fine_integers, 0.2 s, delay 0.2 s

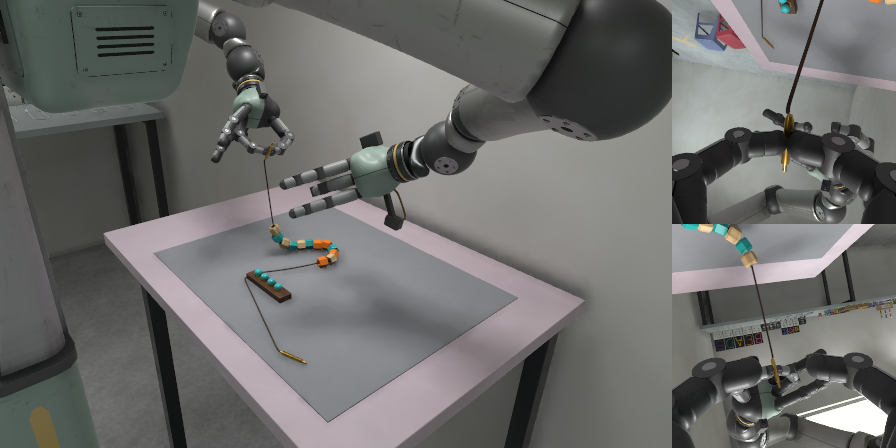R 360 -76 185, -27 85 -46, -96 -24 12, 27, tips 0 -23 129, 23 101 130, 0 22 130, -23 102 129. L 345 71 214, -31 -77 -56, 95 -25 -18, 0, tips 0 11 129, 23 -91 138, 0 -6 131, -23 -89 139. Base. Camera -137 -668 487, 60 67 -43, 75 -66 2
36002,-7637,18543,-17535,14689,11812,2699,0,-2300,12858,2303,10129,13043,0,2168,13022,-2303,10204,12937,34504,7057,21364,18699,15797,-11467,0,0,1108,12925,2303,-9061,13840,0,-567,13113,-2303,-8899,13894,0,0,0

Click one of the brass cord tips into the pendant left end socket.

29865,-10223,12189,-19563,18097,8000,2701,0,-2329,12869,2303,10294,12912,0,2180,13014,-2303,10179,12959,28019,10914,13130,22011,21645,-5330,0,0,-493,11725,2303,-8683,14073,0,1978,10916,-2303,-8656,14049,8,-4,2
